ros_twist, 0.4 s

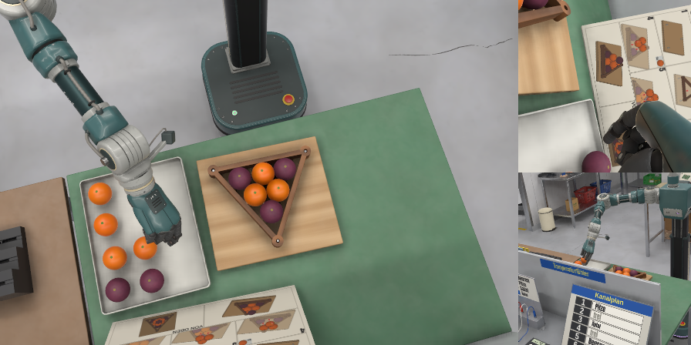R 637 -368 115, 25 -36 -90, 83 56 0, 39, tips 15 10 124, 15 84 125, 7 44 74, -10 40 66, -21 40 59. Base. Camera 813 -194 1100, -24 6 -97, 25 97 0

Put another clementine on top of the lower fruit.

twist: {linear: {x: 0.033, y: -0.096, z: -0.071}, angular: {x: 0.01, y: -0.01, z: -0.01}}
gripper: {position: 0.040}
thumb: {thumb_x: 0.000, thumb_y: 0.000, thumb_z: 0.000}
index: {index_x: 0.000, index_y: 0.000, index_z: 0.000}
middle: {middle_x: 0.000, middle_y: 0.000, middle_z: 0.000}
ring: {ring_x: 0.000, ring_y: 0.000, ring_z: 0.000}
little: {little_x: 0.000, little_y: 0.000, little_z: 0.000}
cmd_vel: {linear: {x: 0.000, y: 0.000}, angular: {z: 0.000}}
